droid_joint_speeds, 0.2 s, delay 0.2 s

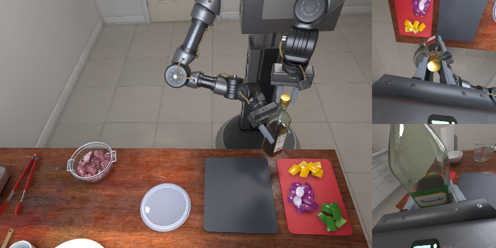R joints 29 32 -85 116 43 -36 26, 505 -55 157, 84 48 -26, 50 -87 0, 61. L joints 128 -16 -130 89 -39 37 -169, 489 -64 325, 0 0 -100, -14 -99 0, 31. Torso joints 794. Camera 1135 -288 963, -65 -10 -76, -6 100 -8

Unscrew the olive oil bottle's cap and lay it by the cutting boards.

[0.00, 0.00, 0.00, 0.00, 0.00, 0.00, 0.01, 0.53, -0.14, 0.09, 0.24, -0.05, -0.38, -0.09, 1.26, 0.77, 0.000]
